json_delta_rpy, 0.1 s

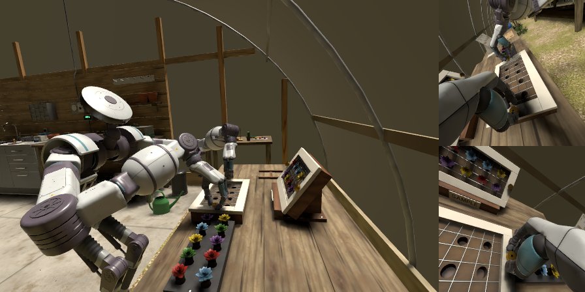R 750 -194 84, 0 0 -100, 93 -36 0, 21, tips 20 38 153, 34 79 155, 8 79 154. L 752 128 92, 0 0 -100, -20 98 0, 18, tips 23 -42 151, 34 -80 154, 9 -81 154. Base. Camera 951 -925 445, -22 96 -18, 98 21 -6

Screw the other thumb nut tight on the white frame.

{"right": {"position": {"x": 0.2, "y": -0.4, "z": -0.1}, "rotation": {"roll": -0.1, "pitch": 0.1, "yaw": 9.3}, "grip": 0.18, "thumb": {"thumb_x": 0.0, "thumb_y": -1.3, "thumb_z": 0.2}, "index": {"index_x": 0.0, "index_y": 1.7, "index_z": 0.1}, "middle": {"middle_x": 0.0, "middle_y": 1.0, "middle_z": 0.0}}, "left": {"position": {"x": -0.6, "y": 0.0, "z": -0.1}, "rotation": {"roll": 0.1, "pitch": 0.2, "yaw": 9.2}, "grip": 0.26, "thumb": {"thumb_x": -0.3, "thumb_y": 0.9, "thumb_z": 0.0}}}
